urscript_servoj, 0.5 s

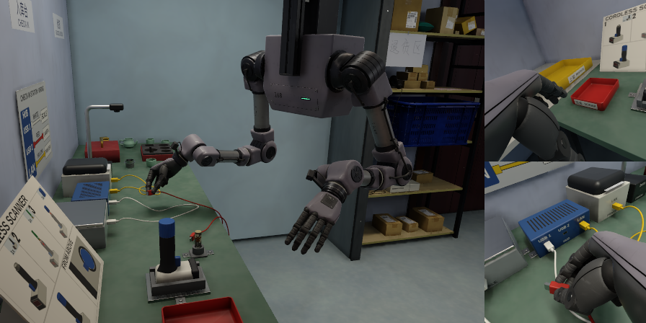R joints -17 4 117 -20 -58 98, 434 -332 89, 61 31 -73, 28 -94 -17, 5, tips 15 36 124, 21 56 126, 5 56 125, -12 43 56, -28 41 51. L joints -31 11 133 -9 -45 46, 378 308 140, 42 -20 -88, -84 -46 -30, 96, tips 15 12 123, 26 -105 124, 5 -106 125, -16 -106 122, -40 -102 103. Torso joints 509. Base. Camera 1043 847 569, -64 -72 -27, -76 65 3
servoj([-0.2994, 0.0635, 2.0348, -0.3495, -1.0169, 1.7069]) # right
rq_move(242) # right
set_thumb([0.015, 0.036, 0.124]) # right
set_index([0.021, 0.056, 0.126]) # right
set_middle([0.005, 0.056, 0.125]) # right
set_ring([-0.012, 0.043, 0.056]) # right
set_little([-0.028, 0.041, 0.051]) # right
servoj([-0.5404, 0.1884, 2.3142, -0.1579, -0.7872, 0.8093]) # left
rq_move(0) # left
set_thumb([0.015, 0.012, 0.123]) # left
set_index([0.026, -0.105, 0.124]) # left
set_middle([0.005, -0.106, 0.125]) # left
set_ring([-0.016, -0.106, 0.122]) # left
set_little([-0.040, -0.102, 0.103]) # left
set_torso([0.509])
set_base([0.000, 0.000, 0.0000])

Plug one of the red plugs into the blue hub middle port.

servoj([-0.2960, 0.3230, 2.0990, 0.0261, -1.1883, 2.0291]) # right
rq_move(255) # right
set_thumb([0.020, 0.063, 0.112]) # right
set_index([0.020, 0.038, 0.118]) # right
set_middle([0.005, 0.044, 0.119]) # right
servoj([-0.5395, 0.1858, 2.3140, -0.1582, -0.7876, 0.8069]) # left
